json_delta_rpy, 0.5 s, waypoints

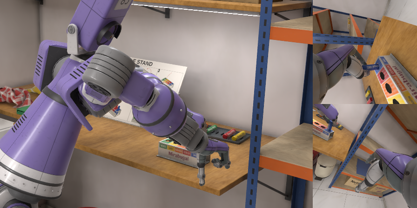R 354 -352 978, 24 6 -97, 93 26 25, 61, tips 15 -5 125, 15 98 125, 6 44 74, -10 40 66. L 497 -11 957, 63 34 -70, -49 87 -2, 6, tips 16 -32 124, 16 -62 125, 7 -44 63, -10 -43 56. Base. Camera -376 -1534 1561, 40 88 -27, 91 -41 2

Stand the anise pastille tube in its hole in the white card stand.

{"right": {"position": {"x": -0.3, "y": 0.1, "z": 0.1}, "thumb": {"thumb_x": 0.1, "thumb_y": -0.1, "thumb_z": 0.0}, "index": {"index_x": 0.1, "index_y": -0.2, "index_z": 0.0}, "middle": {"middle_x": 0.0, "middle_y": 0.0, "middle_z": -0.6}, "ring": {"ring_x": 0.0, "ring_y": -0.2, "ring_z": -0.4}}, "left": {"position": {"x": -0.1, "y": -0.6, "z": -21.0}, "rotation": {"roll": -0.1, "pitch": 0.0, "yaw": -0.1}, "grip": 0.00, "thumb": {"thumb_x": 1.8, "thumb_y": -16.2, "thumb_z": -5.1}, "index": {"index_x": 2.2, "index_y": 15.9, "index_z": -5.4}, "middle": {"middle_x": 0.0, "middle_y": -0.1, "middle_z": 0.0}, "ring": {"ring_x": 0.0, "ring_y": 0.0, "ring_z": -0.1}}, "base": {"forward": 0.0, "left": 0.1, "turn_left": 0.0}}
